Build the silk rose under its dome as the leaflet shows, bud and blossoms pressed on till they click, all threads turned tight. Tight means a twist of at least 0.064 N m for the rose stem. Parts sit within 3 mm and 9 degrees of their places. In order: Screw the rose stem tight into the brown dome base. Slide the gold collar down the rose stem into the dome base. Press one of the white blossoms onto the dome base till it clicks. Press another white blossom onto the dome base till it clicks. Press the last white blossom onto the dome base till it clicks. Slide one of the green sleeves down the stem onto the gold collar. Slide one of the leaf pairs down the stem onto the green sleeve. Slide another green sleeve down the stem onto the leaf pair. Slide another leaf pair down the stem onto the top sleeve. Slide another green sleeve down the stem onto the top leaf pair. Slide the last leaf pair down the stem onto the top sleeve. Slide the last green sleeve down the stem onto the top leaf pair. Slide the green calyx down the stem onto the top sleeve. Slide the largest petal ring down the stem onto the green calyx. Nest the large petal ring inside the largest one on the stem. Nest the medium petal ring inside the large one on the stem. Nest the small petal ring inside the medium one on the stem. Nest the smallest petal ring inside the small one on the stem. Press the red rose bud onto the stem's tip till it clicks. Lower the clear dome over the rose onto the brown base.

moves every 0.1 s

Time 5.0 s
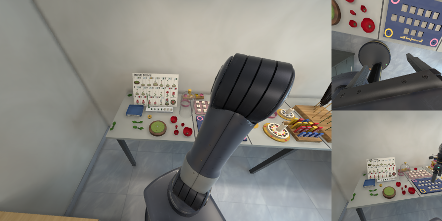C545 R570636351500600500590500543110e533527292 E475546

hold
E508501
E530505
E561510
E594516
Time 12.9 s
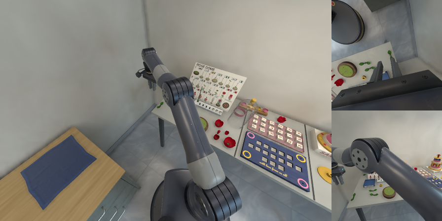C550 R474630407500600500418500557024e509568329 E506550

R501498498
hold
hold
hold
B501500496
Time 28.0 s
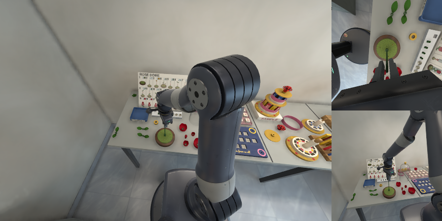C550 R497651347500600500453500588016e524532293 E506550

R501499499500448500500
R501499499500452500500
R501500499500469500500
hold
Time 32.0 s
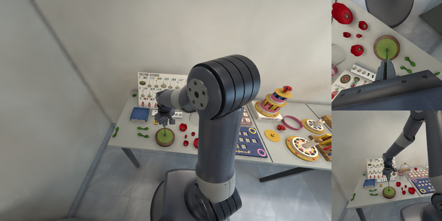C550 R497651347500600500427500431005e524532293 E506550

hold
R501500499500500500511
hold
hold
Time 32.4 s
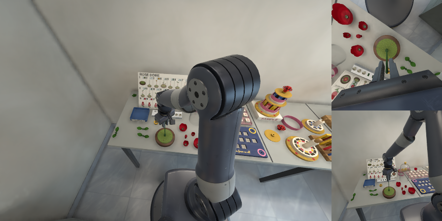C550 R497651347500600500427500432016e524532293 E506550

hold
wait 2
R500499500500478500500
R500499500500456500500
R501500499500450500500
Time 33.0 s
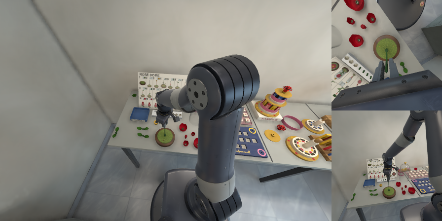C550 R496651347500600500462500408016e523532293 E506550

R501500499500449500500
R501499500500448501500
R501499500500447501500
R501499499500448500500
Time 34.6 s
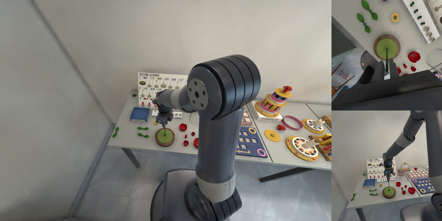C550 R497651347500600500538500592016e524532293 E506550

R501499500501448500500
R501500499501449500500
R501500499500448500500
R501499500500447500500
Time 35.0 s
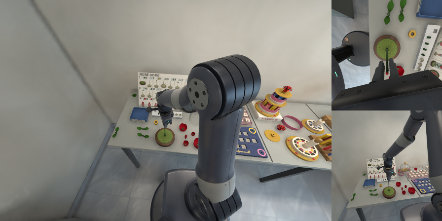C550 R497651347500600500461500592016e524532293 E506550

R501499500500448500500
R501499499500449500500
R500500499501452500500
R500500499501470500500
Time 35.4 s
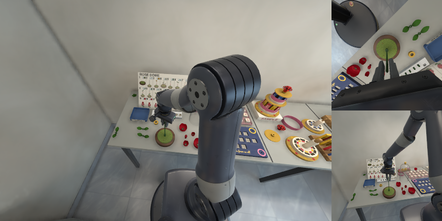C550 R496651347500600500410500544016e524532293 E506550

R501499499500489500500
hold
R501499500500501500484
hold
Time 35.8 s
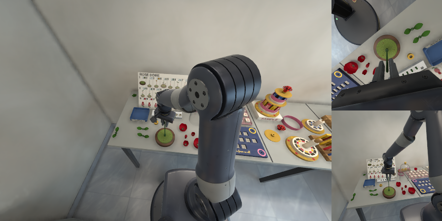C550 R497651347500600500409500541010e524532293 E506550

hold
R501500499
R501500499500503500500
R501500499500521500500
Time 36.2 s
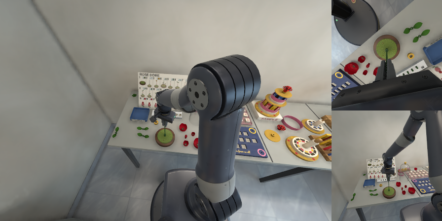C550 R496651347500600500409500542005e524532293 E506550

R501500499500541500500
R502500499500550500500
R502500499500552500500
R502500499500552500500
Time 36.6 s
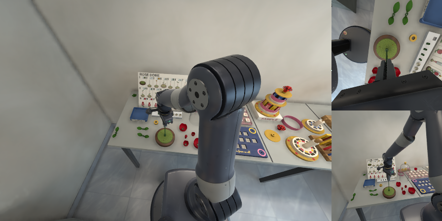C550 R496651347500600500467500594005e524532293 E506550

R501500499500552500500
R502500499500552500500
R502500499500551500500
R502500499500552500500
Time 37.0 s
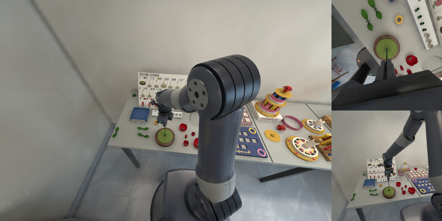C550 R496651347500600500543500590005e524532293 E506550

R501500498500551500500
R501500498500552500500
R502500498500551501500
R502500498500553501500
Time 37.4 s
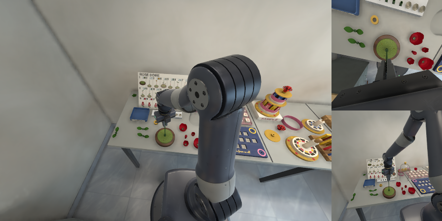C550 R497651347500600500594500534005e524532293 E506550

R501501498500551500500
R501501499500552500500
R501501499500552500500
R501501498500552500500
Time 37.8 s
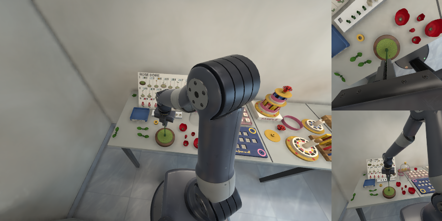C550 R496651347500600500590500457005e524532293 E506550

R501500498500552500500
R501500498500551500500
R501500498500551500500
R501501498500552500500
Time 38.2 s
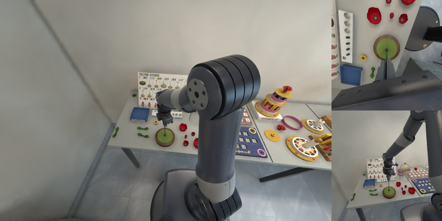C550 R497651347500600500533500406005e524532293 E506550

R501501498500553500500
R501501499500551500500
R501501499500552500500
R501501499500552500500
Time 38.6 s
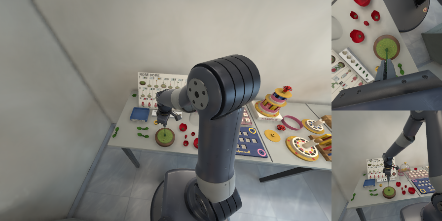C550 R497651347500600500456500410005e524532293 E506550

R501501499500548500500
R501501499500529500500
R501501499500510500500
hold
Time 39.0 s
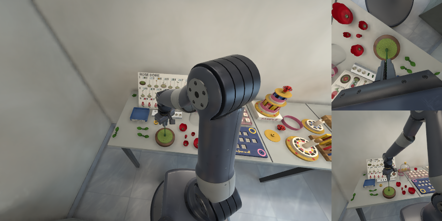C550 R497651347500600500427500431005e524532293 E506550

R501501499500500500500
hold
R501501499500500500511
hold
hold
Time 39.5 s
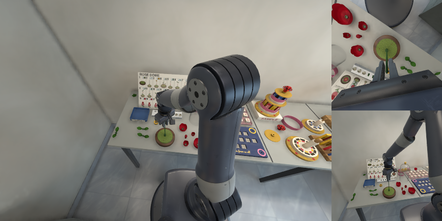C550 R497651347500600500427500432016e524532293 E506550

hold
hold
hold
R500499500500478500500
R500499499500456500500
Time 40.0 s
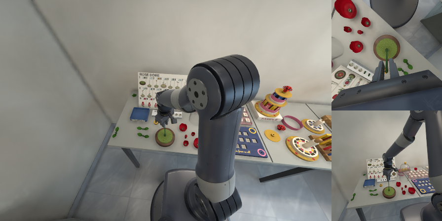C550 R496651347500600500444500417016e523532293 E506550

R501499499500449500500
R501499499500448500500
R501499500500447500500
R501499500500449500500
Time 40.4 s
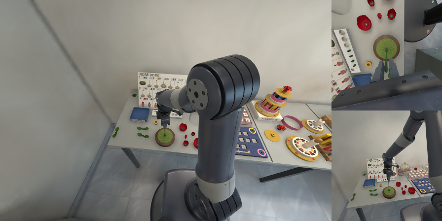C550 R496651347500600500519500402016e523532293 E506550

R501500499500449500500
R501500499500448501500
R501499500500448501500
R501499500500447500500
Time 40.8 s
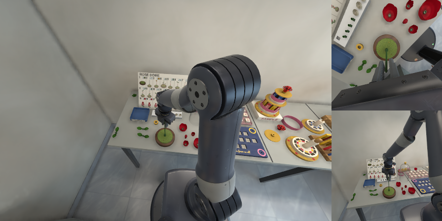C550 R497651347500600500583500445016e524532293 E506550

R501499499500448500500
R501500499500449500500
R501500499501448500500
R500499500501449500500
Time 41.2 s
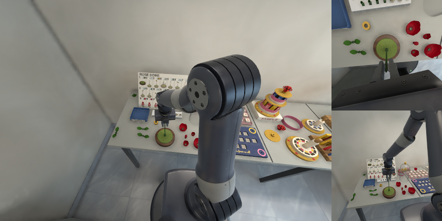C550 R497651347500600500598500520016e524532293 E506550

R500499500500449500500
R501499500500448500500
R501500499500448500500
R501499499500448500500
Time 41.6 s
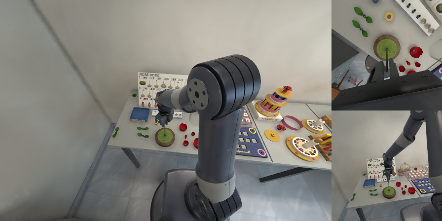C550 R496651347500600500555500584016e524532293 E506550

R501499499500449500500
R501499500501449500500
R501500499501448500500
R501500499500449500500
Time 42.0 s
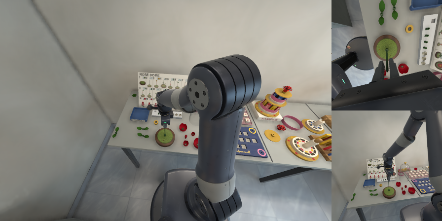C550 R497651347500600500490500600016e524532293 E506550

R501499500500448500500
R501499500500449500500
R501499499501449500500
R501500499501451500500
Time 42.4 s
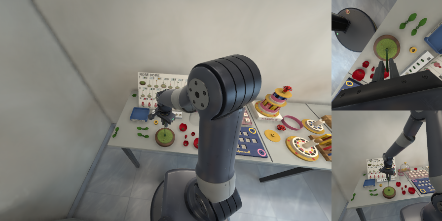C550 R497651347500600500422500563016e524532293 E506550

R500500499500470500500
hold
R501499500
R501499500500500500484
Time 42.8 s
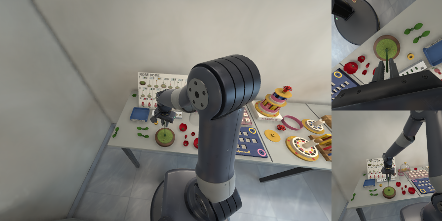C550 R497651347500600500409500540016e524532293 E506550

hold
R501500499
hold
R501500499500504500500
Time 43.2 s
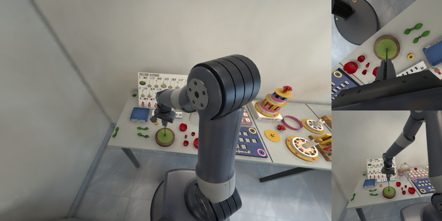C550 R496651347500600500409500541005e524532293 E506550

R501500499500522500500
R501500499500541500500
R501500499500550500500
R501500499500551500500
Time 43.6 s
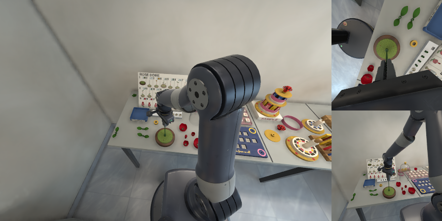C550 R496651347500600500449500586005e524532293 E506550

R501500499500552500500
R502500499500552500500
R502500499500552500500
R501500499500552500500
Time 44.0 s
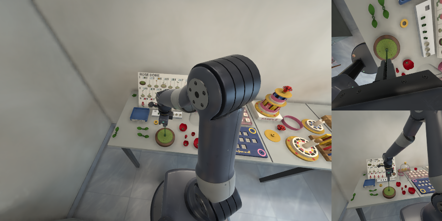C550 R496651347500600500515500599005e524532293 E506550

R501500498500552500500
R501500498500552500500
R501500498500552500500
R501500499499552500500
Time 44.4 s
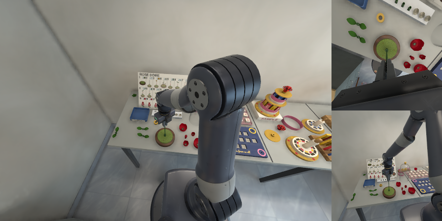C550 R496651347500600500586500551005e524532293 E506550

R501500498499552500500
R501500498500551500500
R501500498500552501500
R501500498500552501500
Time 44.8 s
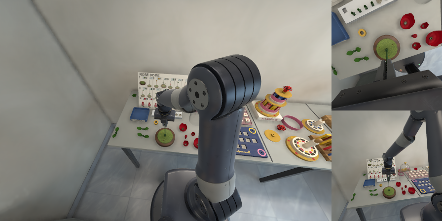C550 R497651347500600501597500475005e524532293 E506550

R501500499499551500500
R500500499499552500500
R500500498500553501500
R500500498500552501500
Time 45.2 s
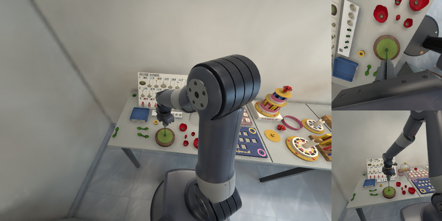C550 R497651347500600500551500414005e524532293 E506550

R500500499500552501500
R501500499500552501500
R501500499500551501500
R501500499500552501500
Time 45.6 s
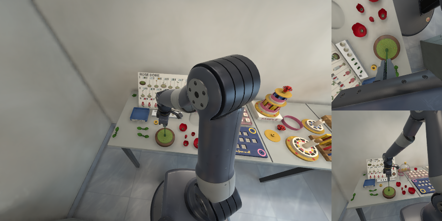C550 R497651347500600500475500403005e524532293 E506550

R501500499500551501500
R501500499500548500500
R501500499500530500500
hold
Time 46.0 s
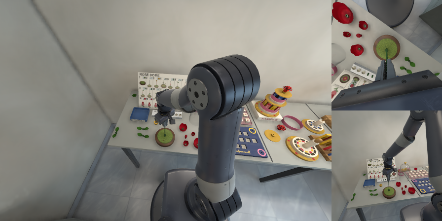C550 R497651347500600500427500431005e524532293 E506550

hold
hold
R501500499500500500511
hold
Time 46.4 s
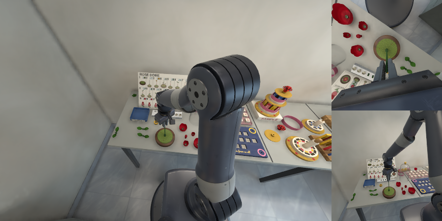C550 R497651347500600500427500431015e524532293 E506550

hold
hold
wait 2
R501499500500477501500
R501499500500455501500
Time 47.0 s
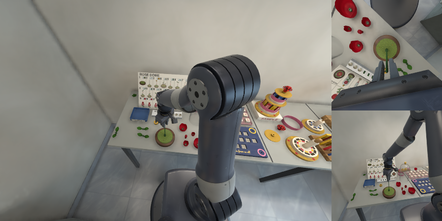C550 R497651347500600500445500416016e524532293 E506550

R501500500501448500500
R500500499501446500500
R500499499500447500500
R501499500500446500500
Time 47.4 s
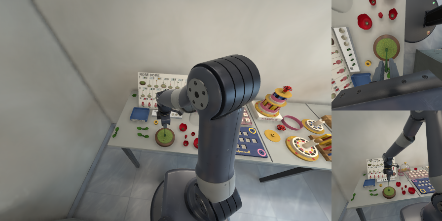C550 R496651347500600500523500403016e524532293 E506550

R501499500500447500500
R501499499500446500500
R501500499500446500500
R501500499500447500500
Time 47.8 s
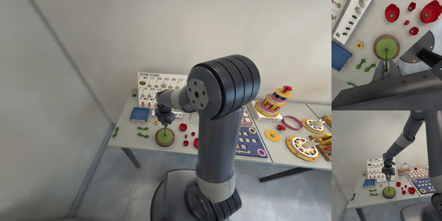C550 R497651347500600500586500450016e524532293 E506550

R501499499500446500500
R501499499500446500500
R501499500500446500500
R501500500500447500500
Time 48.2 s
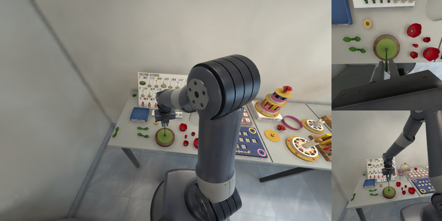C550 R497651347500600500596500528016e524532293 E506550

R501500499501446500500
R501499499501446500500
R500499500500446500500
R500499500500446500500
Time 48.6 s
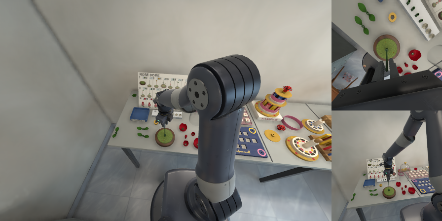C550 R496651347500600500546500589016e524532293 E506550

R501500499500446500500
R501499499500446500500
R501499500500446500500
R501499500500447500500
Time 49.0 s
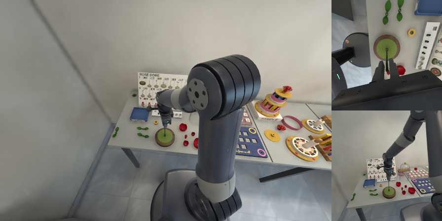C550 R496651347500600500476500597016e524532293 E506550

R501500499500446500500
R501500499501446500500
R501499499501447500500
R501499499500446500500
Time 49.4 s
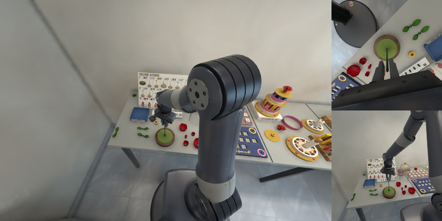C550 R497651347500600500408500540016e524532293 E506550

R501499500500446500500
R501500500500451500500
R501500499500470500500
R500499499500489500500
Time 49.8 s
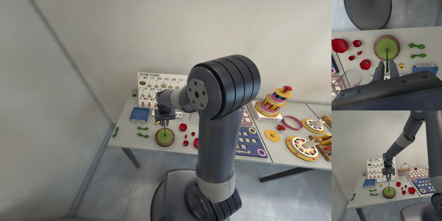C550 R497651347500600500401500483016e524532293 E506550

hold
R501499500500500500484
hold
hold
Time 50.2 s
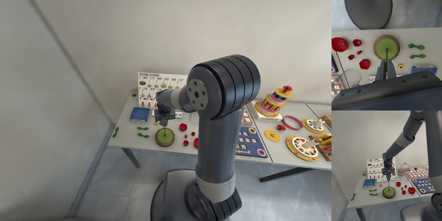C550 R497651347500600500402500483005e524532293 E506550

R501500499
R501500499500504500500
R501500499500522500500
R501500499500541500500
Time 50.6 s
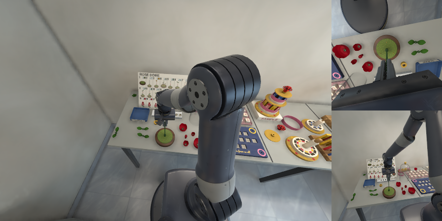C550 R496651347500600500400500497005e524532293 E506550

R501500499500550500500
R501500499500551500500
R501500499500552500500
R502500499500552500500
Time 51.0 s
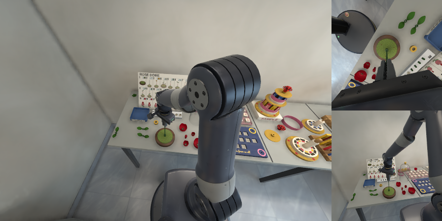C550 R496651347500600500433500574005e524532293 E506550

R502500499500552500500
R502500499500552500500
R502500499500551500500
R502500499500552500500
